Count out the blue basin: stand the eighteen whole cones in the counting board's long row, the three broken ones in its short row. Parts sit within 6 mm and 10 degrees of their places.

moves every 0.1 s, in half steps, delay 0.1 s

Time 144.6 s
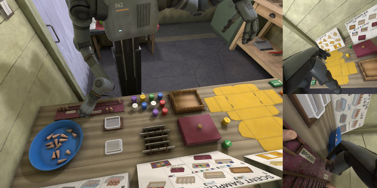C551 R415672347432573507489499401001t516532623i524557625m506543570r487540562e407617442 L613582400500600500449500586096t517513622i529394623m506393625r482393621e594583493

R548458531497508448500
R559478537497510435500e511470558
R564490540496508429500
R564496540498506428500
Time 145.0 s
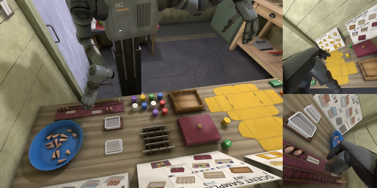C551 R428665354468594509483503402001t516532623i524557625m506543570r487540562e409612453 L613582400500600500449500586096t517513622i529394623m506393625r482393621e594583493

R564500538498506428500
R564504538498504428500
R566510539498502428500
R566516539498500428500
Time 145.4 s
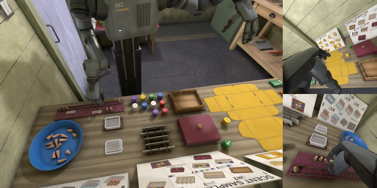C551 R444666362522597508484511402001t516532623i524557625m506543570r487540562e410602466 L613582400500600500449500586096t517513622i529394623m506393625r482393621e594583493

R561528537499498434500e448464503
R550538530498498445500
R528538517500500466500
R509532507501500487500
